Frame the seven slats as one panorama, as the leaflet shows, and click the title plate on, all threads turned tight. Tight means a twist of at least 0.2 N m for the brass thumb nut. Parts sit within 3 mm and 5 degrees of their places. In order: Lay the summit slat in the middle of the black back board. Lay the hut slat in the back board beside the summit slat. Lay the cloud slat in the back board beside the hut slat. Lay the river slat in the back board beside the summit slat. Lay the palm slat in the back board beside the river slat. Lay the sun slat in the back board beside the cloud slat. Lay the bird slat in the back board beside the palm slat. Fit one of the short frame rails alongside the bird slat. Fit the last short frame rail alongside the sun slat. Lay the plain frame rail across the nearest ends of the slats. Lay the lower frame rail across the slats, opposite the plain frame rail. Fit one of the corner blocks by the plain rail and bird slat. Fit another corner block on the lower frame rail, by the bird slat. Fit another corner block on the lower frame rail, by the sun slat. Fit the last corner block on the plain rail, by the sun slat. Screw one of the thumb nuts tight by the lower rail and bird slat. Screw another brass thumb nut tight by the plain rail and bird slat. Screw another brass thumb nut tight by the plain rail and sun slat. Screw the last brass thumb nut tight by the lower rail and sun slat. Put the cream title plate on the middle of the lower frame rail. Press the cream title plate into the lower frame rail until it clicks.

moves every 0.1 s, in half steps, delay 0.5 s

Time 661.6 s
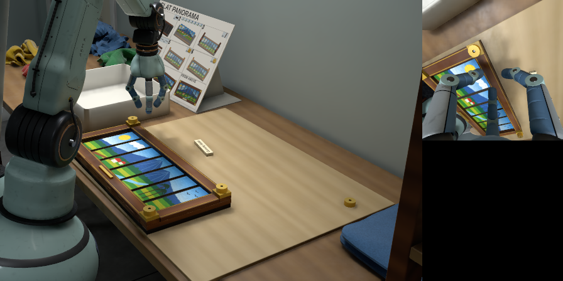C525 R464657644499600502593501463038t500473647i523513646m476513647e442548575

R603500432498512499500
R603500432498512499500
R603502432498514499500
R602500431499514497500
R601500433499514497500
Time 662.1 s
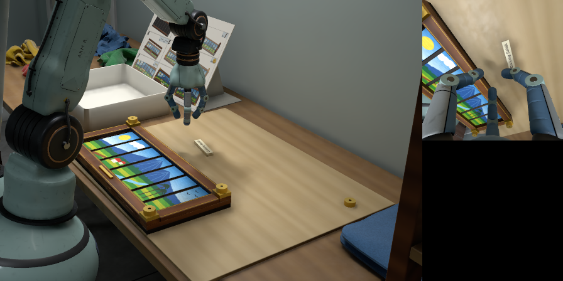C525 R492657625499600502589502454038t500473647i523513646m476513647e447546567

R602500431498512499500
R602502434498512499500
R603500432499514497500
R602500431501512498500
R602500431500512500500
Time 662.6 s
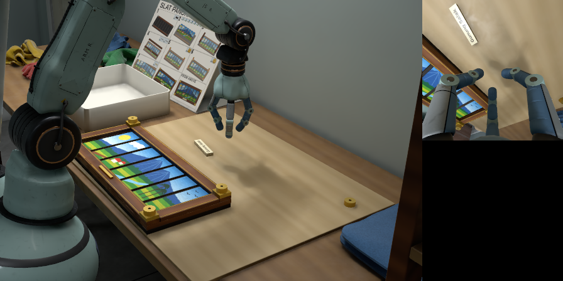C525 R520657606499600501582502443038t500473647i523513646m476513647e457549565

R603502432498512499500
R602500434498510499500
R602500431499510497500
R601502433499510497500
R597506435499508497500
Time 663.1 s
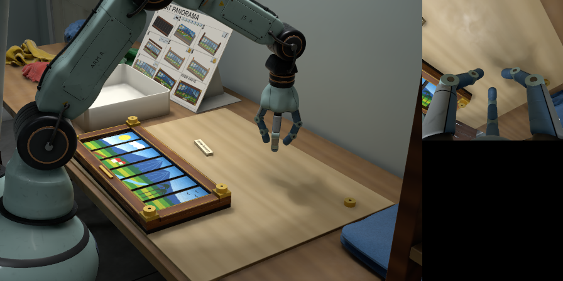C525 R548657587499600502575502434038t500473647i523513646m476513647e471557562

R585516443500506500500
R558542461500504500500
R532564480499502497500
R512566494t500499500
R502552501
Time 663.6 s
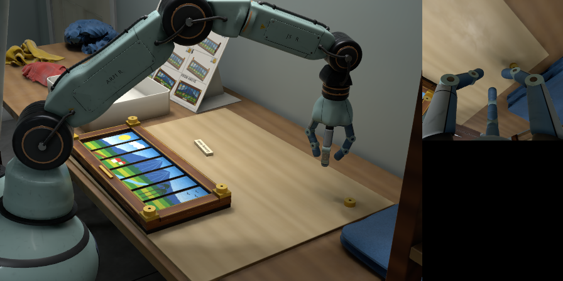C525 R575657568499600501568501427038t500473647i523513646m476513647e490573556

R499530502
R500510500
hold
hold
hold
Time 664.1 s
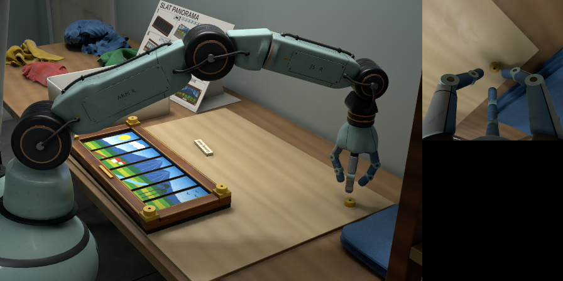C525 R586670561499600501567501425039t500473647i523513646m476513647e502590552

R504498502
R508498502501500498500
hold
hold
hold
hold
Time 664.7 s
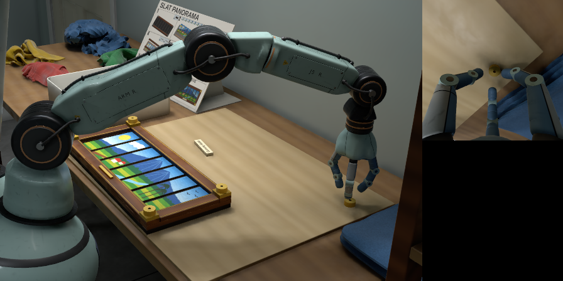C525 R586673561500600501567501425039t500472647i523513646m476513647e502591552

hold
hold
R500500500500498500500
hold
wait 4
R500514500
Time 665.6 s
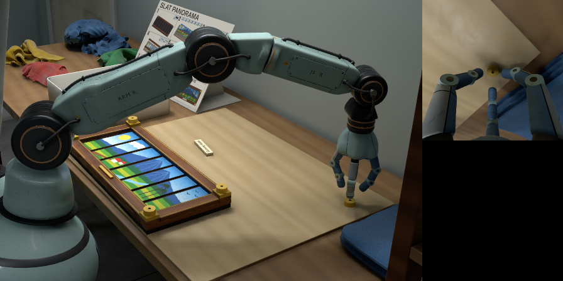C525 R587673561500600501567500426039t500472647i523513646m476513647e502591552

R500526500
R500532500
R500530500
R500524500
R500516500
R500510500
hold
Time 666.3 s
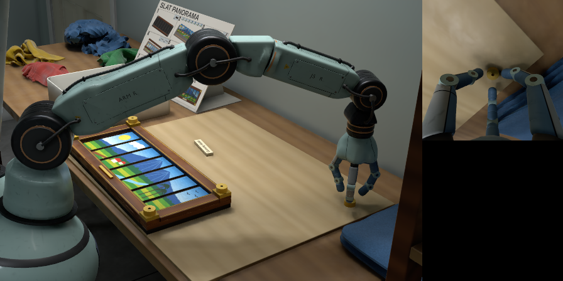C525 R587676561500600501567500426039t500472647i523513646m476513647e503592552

hold
hold
hold
Rm500501501
R500504500
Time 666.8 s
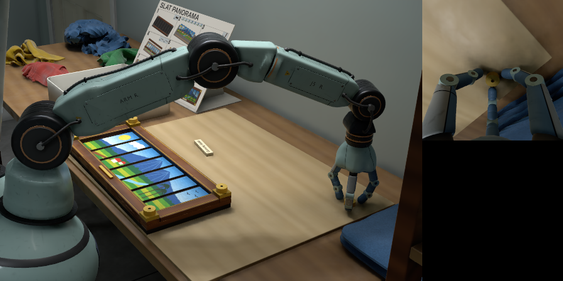C525 R587681561500600501567500426039t500472647i523513646m476513646e504594552

Rm501501501
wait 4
Rt500506500i497498501m505498500
hold
Rt500506500i496498500
Rt500506500i495497500m505497500
Rt500506500m504497500
Rt500506500i496497500m504497500
Rt500501500i495497500m500499500
Rt500503499i497498499m503498499
Rt500506497i493496497m507495497
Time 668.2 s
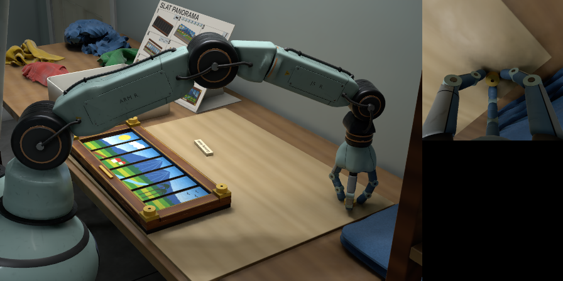C525 R587681561501600501567500426031t500478647i521512647m480512647e504594552

Rt500509496i492495495m510494495
hold
Rm509495496
Rt500507497
hold
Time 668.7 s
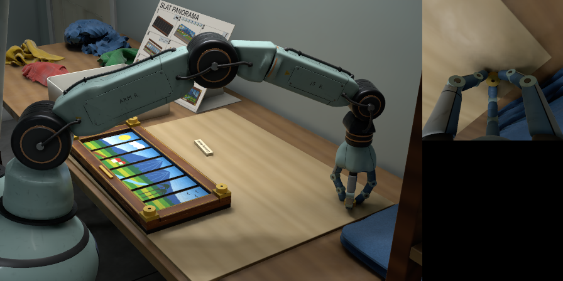C525 R587681561501600501567500426024t500481648i517510647m482511647e504594552

hold
R500500500
R500496500
R500488500
R500480500
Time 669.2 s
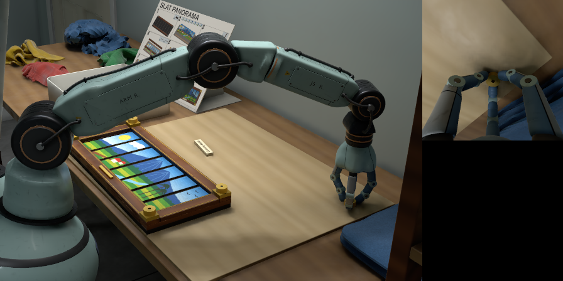C525 R587681561500600501567500426022t500483647i517510646m483510646e504594552

R502478501
R502482501
R500490500
hold
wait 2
B499501500
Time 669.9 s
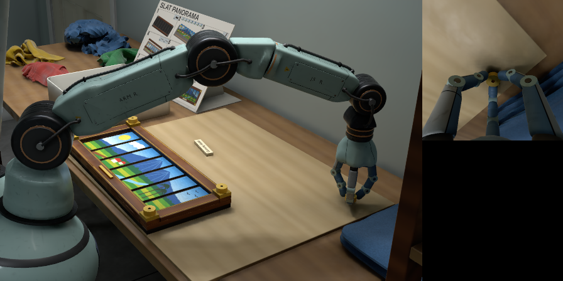C525 R587677561500600501567500426022t500483647i517510646m483510646e503593552

R500498500 B497504500
B494509500
B491515500
B488520500
B485524500
B483527500
B481530500
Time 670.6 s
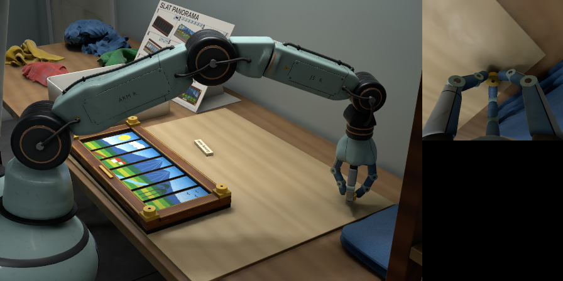C525 R587676561500600501567501426022t500483647i517510646m483510646e502593552

B479533500
B478535500
B477536500
B477537500
B477537500
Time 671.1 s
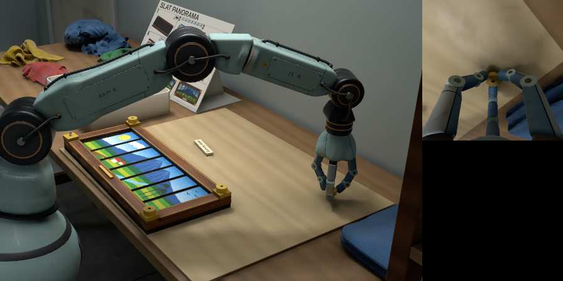C525 R575676567500600501567501426022t500483647i517510646m483510646e490593558

B477536500
R500500500 B478535500
B480532500
B481530500
B483526500
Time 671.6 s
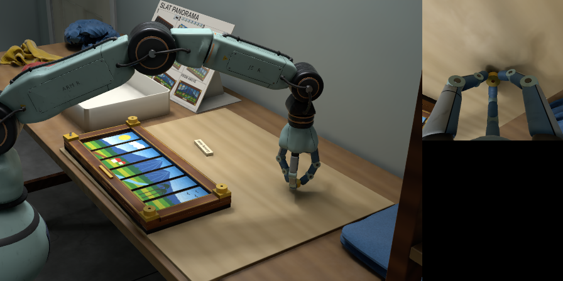C525 R554676576500600501567500426022t500483647i517510646m483510646e470592567

Ri493496497m508494496 B486523500
B489518500
B491514500
B494509500
hold
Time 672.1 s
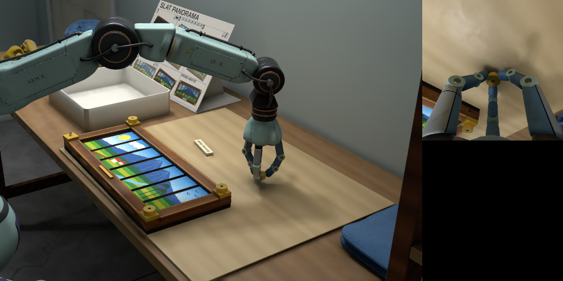C525 R534676585500600501567500426022t500483647i517510646m483510646e450593576

hold
hold
hold
hold
R500474500
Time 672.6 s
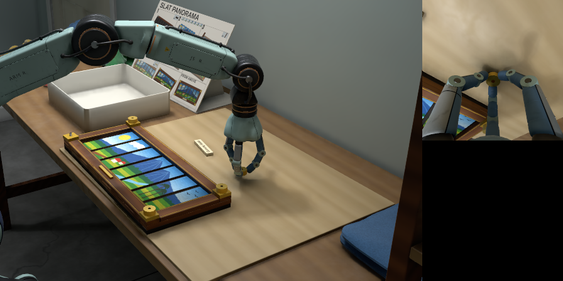C525 R524676590501600501567500426022t500483647i517510646m483510646e440593580

R500448500
R495424502500496500500
R484418506500488500500
R456438514500464500500
R428468526500438500500
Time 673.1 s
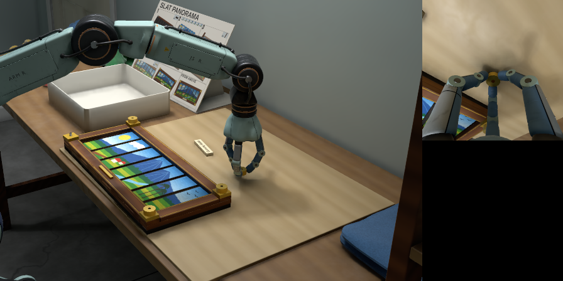C525 R524676590500600501567500426022t500483647i517510646m483510646e440593580

R411486533500416500500
R407496533500404500500
R409500532500400500500
R415500530502398501500
R417500529502396501500
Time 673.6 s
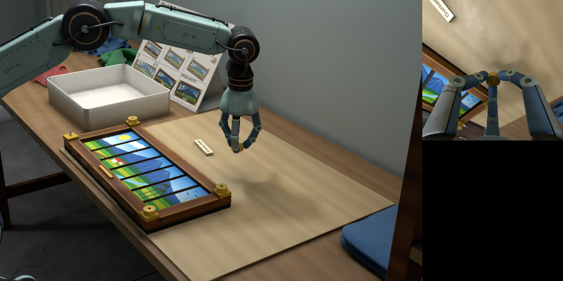C525 R520659591501600501576500435022t500483647i517510646m483510646e434582581

R423500527500398500500
R424500526500398500500
R426498525499398502500
R428498526499398502500
R430500526500398500500
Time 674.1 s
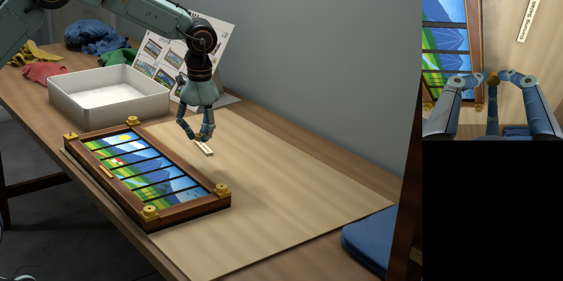C525 R496658600501600501598499518022t500483647i517510646m483510646e416562585

R430500526500396500500
R429500524500398500500m509495496
R429500524502398501500
R428500526502398501500
R425500527500396500500
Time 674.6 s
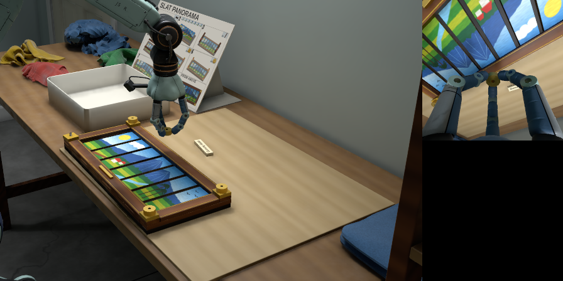C525 R475657607500600501542499591022t500483647i517510646m483510646e402552586

R426500525500398500500
R425500527500398500500
R423500527500398500500
R417500529500398500500
R415500530500400500500
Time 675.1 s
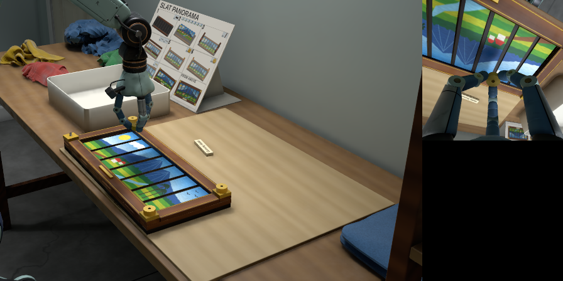C525 R456658614501600501449499586022t500483647i517510646m483510646e389545585

R409500532501402503500
R410500530501410503500
R425500527502430501500
R444500520500452500500
R471500510499476502500
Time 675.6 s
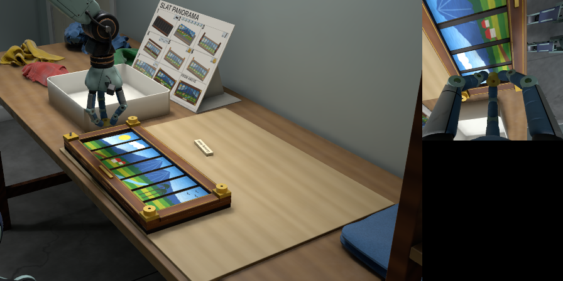C525 R434658622501600501400501507022t500483647i517510646m483510646e378541582

hold
hold
hold
hold
R496516500502502501500
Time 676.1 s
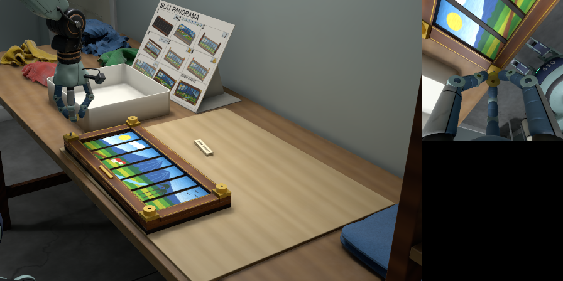C525 R413658630501600501421501439022t500483647i517510646m483510646e371539577

R491534500
R493538501
R497534501
R500524500
R500514500
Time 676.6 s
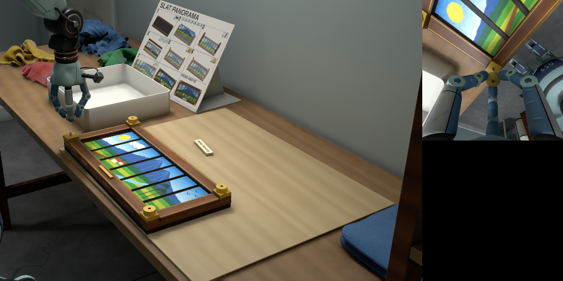C525 R412658630500600501423500436022t500483647i517510646m483510646e371539577

hold
hold
hold
hold
hold
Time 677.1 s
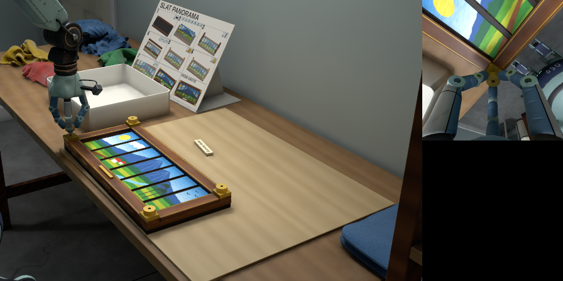C525 R411666630500600501423500437022t500483647i517510646m483510646e374540582

R501502498
R501506498
R503508499
R501508498
R500508500
R500508500
R500506500
hold
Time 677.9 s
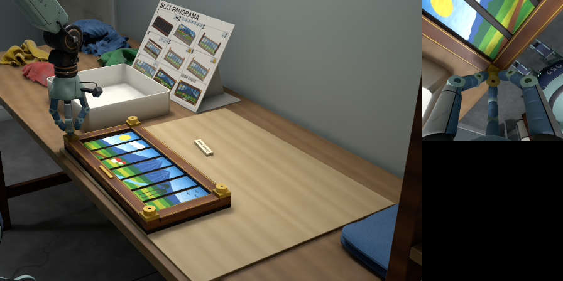C525 R411668630500600501423501437022t500483647i517510646m483510646e375541583

R501500498
hold
hold
hold
Rt499507497i494495497m510494495
